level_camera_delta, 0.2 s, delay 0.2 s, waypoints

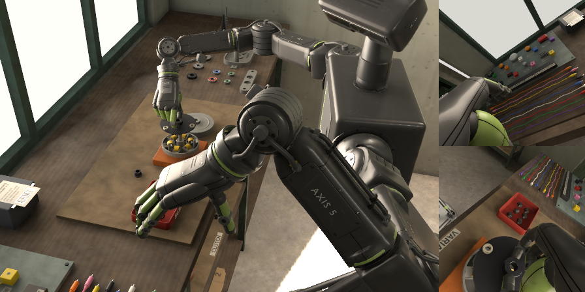R -114 846 1257, 16 99 -1, -15 1 -99, 13, tips 17 27 107, 17 65 108, 6 45 63, -10 42 56, -22 42 51. L -38 519 519, 0 100 0, 99 0 -12, 96, tips 15 12 123, 21 -106 124, 4 -106 125, -13 -107 122, -28 -104 102. Base. Camera 976, 1 59 81, 100 -1 0

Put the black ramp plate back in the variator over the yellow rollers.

R505503493500493500487t500510496i502489495m500500501r500500500l500500500 L500499501500500500500 B500500500
